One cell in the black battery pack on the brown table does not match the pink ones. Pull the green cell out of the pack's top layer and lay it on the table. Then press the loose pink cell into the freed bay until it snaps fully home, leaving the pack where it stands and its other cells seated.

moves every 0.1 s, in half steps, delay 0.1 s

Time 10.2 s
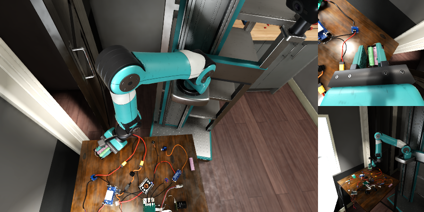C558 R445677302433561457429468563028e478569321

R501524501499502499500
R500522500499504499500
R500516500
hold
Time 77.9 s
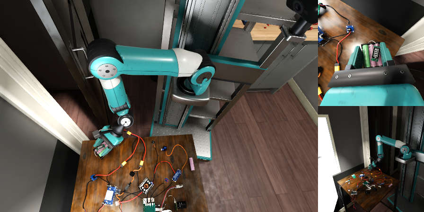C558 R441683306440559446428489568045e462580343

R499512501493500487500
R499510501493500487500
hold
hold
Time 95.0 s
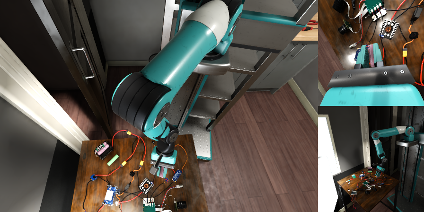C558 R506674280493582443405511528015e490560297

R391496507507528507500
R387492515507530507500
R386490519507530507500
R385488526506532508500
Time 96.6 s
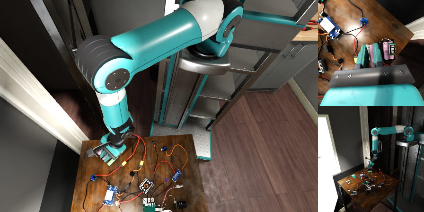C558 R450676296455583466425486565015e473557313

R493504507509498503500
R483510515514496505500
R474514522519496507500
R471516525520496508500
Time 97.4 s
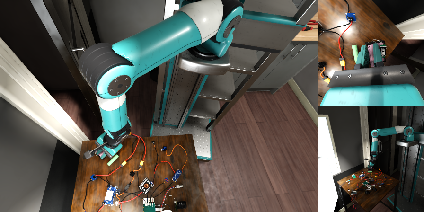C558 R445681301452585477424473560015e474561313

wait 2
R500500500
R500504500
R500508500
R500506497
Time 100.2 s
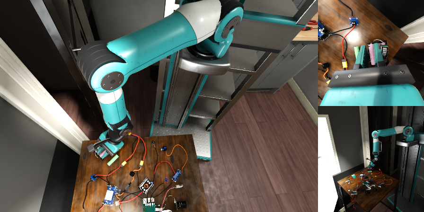C558 R445681301452579462425485564000e468564322

R500504500
R501510499
R499512501
R501518501
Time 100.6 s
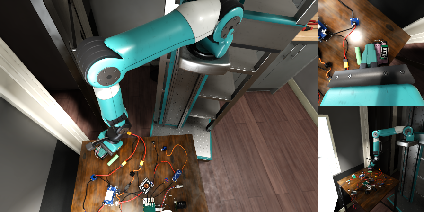C558 R445682301452579461425486564000e467564322

R501520501
hold
hold
R500502503
R502492507
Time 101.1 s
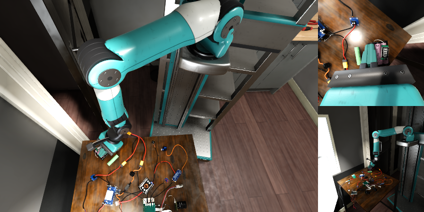C558 R445683301452579461425486564000e467565323

R505488521497500497500
R505490535496500496500
R493498543494500495500
R477502539494500495500
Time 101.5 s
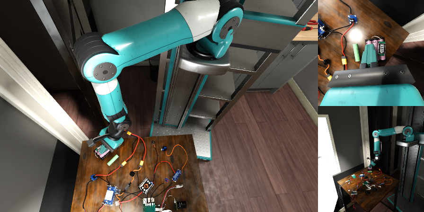C558 R445681305454579460425488565000e464564327

R475506529497500494500
R486508515498500496500
R496510504
R499510501
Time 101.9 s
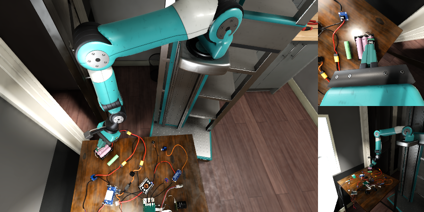C558 R442682311457580458424493565000e460565338

R500512500
R500516500
hold
hold
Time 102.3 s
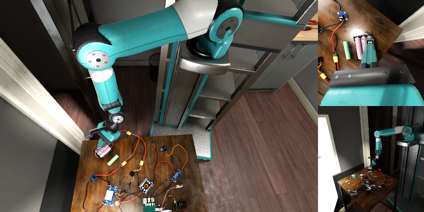C558 R442683311456579458424493565000e460566338

R500498500
R501478499500500500500
R502442489493500504500
R506414479488498510540
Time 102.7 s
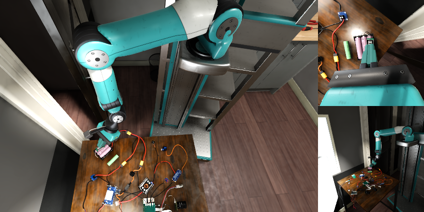C558 R442681311457580458424493565000e460565338

R509412479486498512540
R508432483489500509540
R504462490495500506540
R503486494497500503540
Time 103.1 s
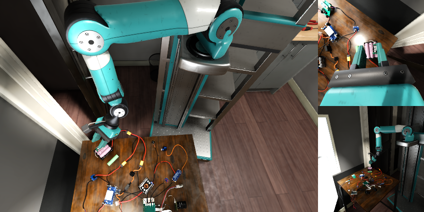C558 R443665308452573451424493565040e460553338

hold
hold
hold
hold
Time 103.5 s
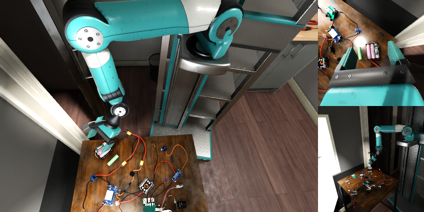C558 R443663307451571450425493565080e460552338

hold
hold
hold
hold
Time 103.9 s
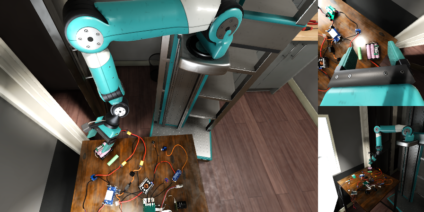C558 R443663307451571450425493565080e460552338

hold
hold
hold
hold
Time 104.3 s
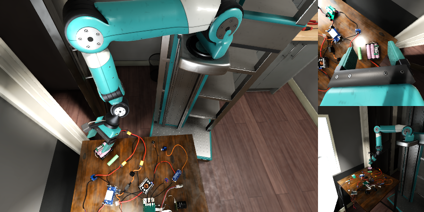C558 R443663307451571450425493565080e460552338

done
